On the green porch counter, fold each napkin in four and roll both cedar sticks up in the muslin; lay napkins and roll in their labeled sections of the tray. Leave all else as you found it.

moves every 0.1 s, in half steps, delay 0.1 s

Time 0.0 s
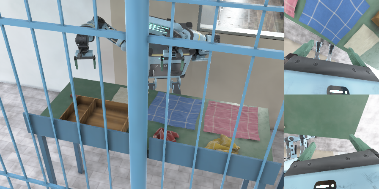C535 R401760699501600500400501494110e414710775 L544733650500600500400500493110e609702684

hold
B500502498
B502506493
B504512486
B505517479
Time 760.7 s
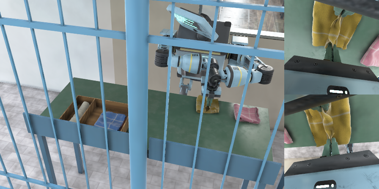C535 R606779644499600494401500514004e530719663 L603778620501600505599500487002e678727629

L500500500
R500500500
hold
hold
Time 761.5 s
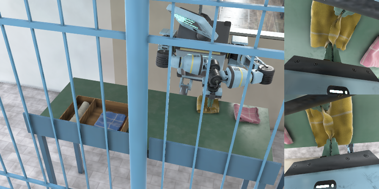C535 R607780644498600494401499514004e533720663 L604780620500600505599501486002e680728630

R518518499501500506500 L518518499501500506500
R516518501501500506500 L516518501501502506500
R514518500501500504500 L514516500
R510516500501500504500 L510516500501500504500
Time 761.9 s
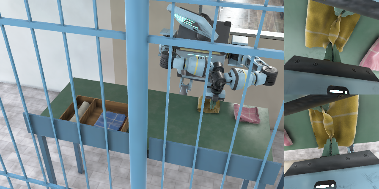C535 R611784644494600495401495514004e539722662 L608783620496600506599505485002e686731631

R506508501 L506510501
hold
hold
hold
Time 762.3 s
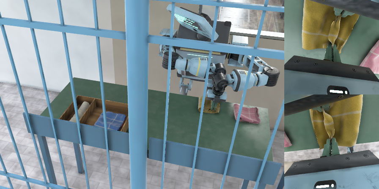C535 R613785645492600495401493514004e542723662 L610785620494600506599507485002e688732632

R506502499500500498500 L506500497500500498500
R512502498499500494500 L512502498499500494500
R516502498499500492500 L516502498499500492500
R516500498499500494500 L514500498499500494500
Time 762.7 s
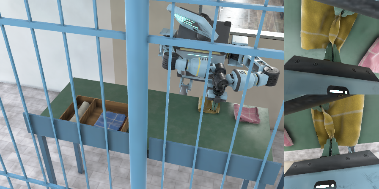C535 R615786644495600494401496514004e542723662 L611786620497600506599504485002e688732632

R510500498499500496500 L510500498499500496500
hold
hold
hold
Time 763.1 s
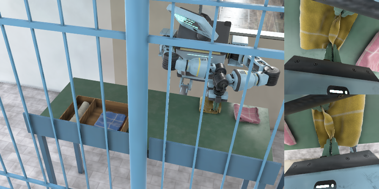C535 R616786644497600494401498514004e542724662 L613786620499600505599502485002e689732632

R504500499500500500507 L504500499500500500510
R508502499500500500515 L508500499500500500517
R510502498 L510500498
R508500499500500500508 L508500499500500500509
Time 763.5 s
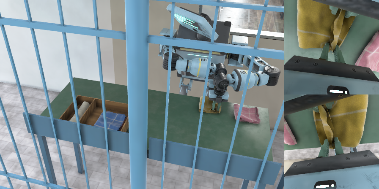C535 R617786644497600494401498514019e543724662 L614786620499600505599502485019e689732632

R508500499 L508500499
R508500499 L508500499
R506500499
Re502522498
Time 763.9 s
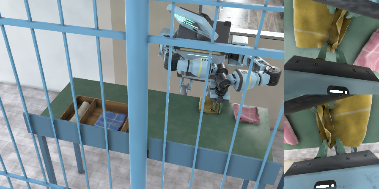C535 R619786644497600494401498514027e545724662 L616786619499600505599502485027e691732633

R500500500500500500507e497538496 L500500500500500500507e500494500
R500502500e500530498 L502500500
R506500499500500500508 L506500499500500500508
R510500498 L510500498
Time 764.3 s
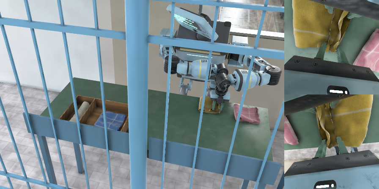C535 R619786644497600494401498514041e545730661 L616786619499600505599502485040e691731633

R510500498 L510500498
R506500499 L506500499
hold
hold
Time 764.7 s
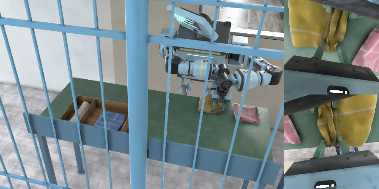C535 R621786643497600494401498514042e546730661 L618786619499600505599502485042e693731633

hold
R498504500
R496508499
R494512499
R494510499
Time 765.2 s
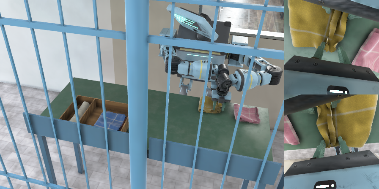C535 R620787643497600494401498514042e546730661 L618786619499600505599502485042e693731633

hold
R500502500
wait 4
R500502500
hold
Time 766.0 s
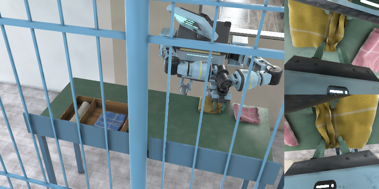C535 R620788643497600494401498514042e545731661 L618786619499600505599502485042e693731633

R500504500
hold
R500502500
R500502500
hold
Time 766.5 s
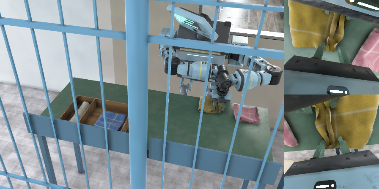C535 R620789643497600494401498514042e545732661 L618786619499600505599502485042e693731633

hold
hold
L502504500
L506508499
L510508498
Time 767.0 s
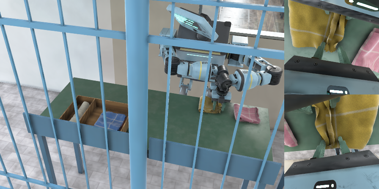C535 R620789643497600494401498514042e545732661 L618786619499600505599502485042e693731633

L514504498
L518500497
L522500497
L522500497
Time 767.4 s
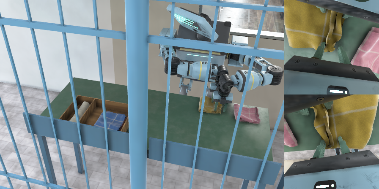C535 R620789643497600494401498514042e545732661 L621787619499600505599502485042e696732635

L517500495
L514500496
L514500498
hold
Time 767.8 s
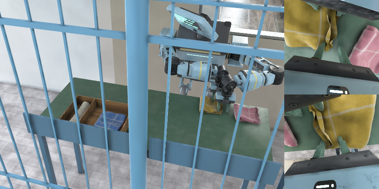C535 R620789643497600494401498514042e545732661 L624787618499600505599502485042e699732636

hold
hold
L504502497
L510500496
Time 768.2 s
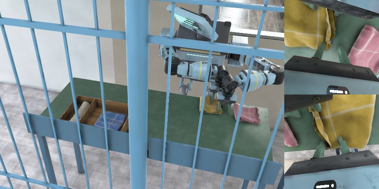C535 R620789643497600494401498514042e545732661 L626787618499600506599502485042e700732636

L514500498
L514500498
L514500496
L512500496
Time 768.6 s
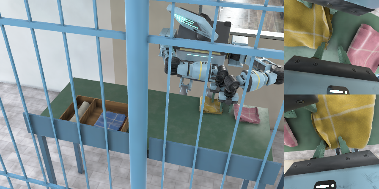C535 R620789643497600494401498514042e545732661 L628787617499600506599502485042e702732637

hold
hold
hold
R500496498 L500496500
R500484498498500500500e500512502 L500484500e498510502
